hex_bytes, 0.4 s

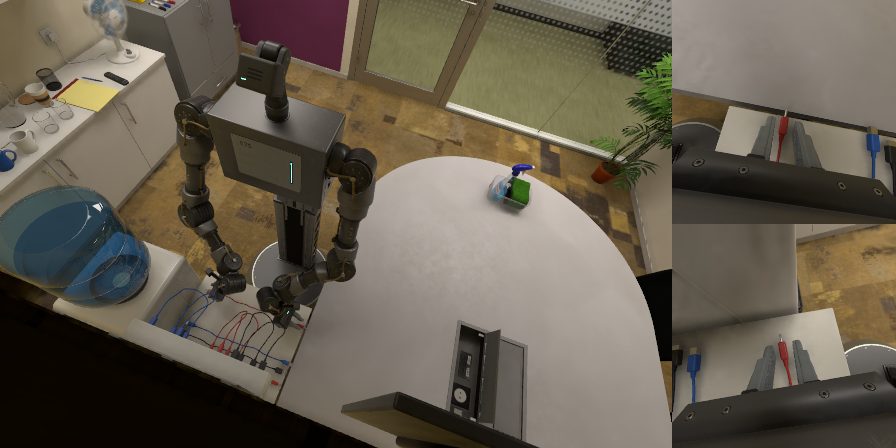R -385 1343 464, -59 79 17, 27 0 96, 25. L -10 1342 330, 58 79 -21, -35 0 -94, 25. Base. Camera 2128, 9 85 52, 99 -11 0

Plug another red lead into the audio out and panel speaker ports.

79B7F68A0800800800C5C79E8128A281E8057E1C5C800800800
